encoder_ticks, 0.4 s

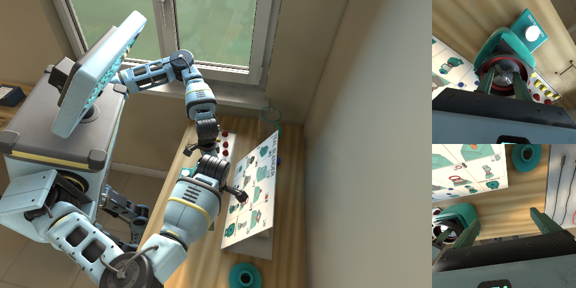R joints 128 44 -97 108 -78 90 -105, 470 -198 251, 1 0 -100, -20 -98 0, 108. L joints 123 21 -109 103 97 -74 94, 457 62 146, 1 0 -100, -27 96 -1, 41. Torso joints 447. Base. Camera 447 -607 1005, 4 68 -74, 100 -5 1
3504,2543,939,3272,1158,3069,853,108,3449,2290,812,3215,3152,1212,3121,41,447,0,0,2048

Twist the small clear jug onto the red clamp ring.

3504,2543,939,3271,1158,3069,853,108,3481,2313,842,3213,3190,1169,3094,41,447,0,0,2048
